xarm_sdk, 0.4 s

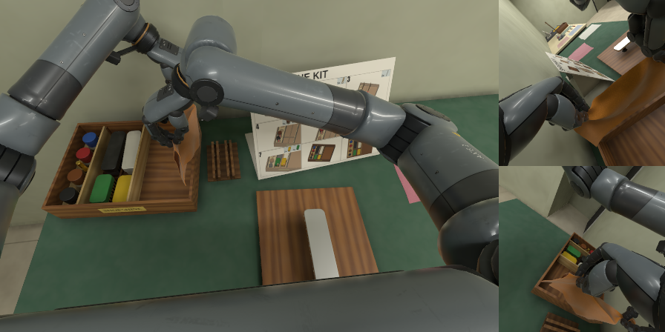R 447 122 259, 0 0 -100, 8 100 0, 0, tips 17 44 121, 24 57 124, 6 54 123, -14 43 57. L 617 107 235, 0 0 -100, 9 100 0, 0, tips 18 -43 122, 24 -57 125, 6 -54 124, -14 -43 57. Base. Head -6 58. Camera 119 -6 661, 52 -5 -85, -10 -100 0
right.set_servo_cartesian([447.5, 121.9, 259.1, 179.8, -0.1, 175.2])
right.set_gripper_position(0)
right.move_thumb(16.8, 43.6, 121.4)
right.move_index(24.4, 57.0, 124.2)
right.move_middle(5.6, 54.3, 123.1)
right.move_ring(-13.6, 43.1, 56.5)
left.set_servo_cartesian([616.8, 106.6, 235.3, -180.0, 0.1, 175.0])
left.set_gripper_position(0)
left.move_thumb(17.8, -42.8, 122.0)
left.move_index(24.3, -56.5, 125.0)
left.move_middle(5.6, -53.8, 124.0)
left.move_ring(-13.5, -42.7, 56.6)
base.move(0.0, 0.0, 0.0)
head.move(-5.7, 58.3)

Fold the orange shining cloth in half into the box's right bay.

right.set_servo_cartesian([449.5, 106.1, 253.6, 180.0, -0.1, 172.3])
right.move_thumb(20.1, 61.9, 113.2)
right.move_index(23.5, 44.5, 119.2)
right.move_middle(5.6, 46.5, 119.0)
right.move_ring(-13.5, 43.1, 56.5)
left.set_servo_cartesian([616.9, 79.8, 231.7, -180.0, 0.4, 172.9])
left.move_thumb(19.8, -62.7, 112.7)
left.move_index(23.4, -42.6, 119.4)
left.move_middle(5.6, -43.9, 118.7)
left.move_ring(-13.4, -42.9, 57.1)
head.move(-5.5, 58.3)
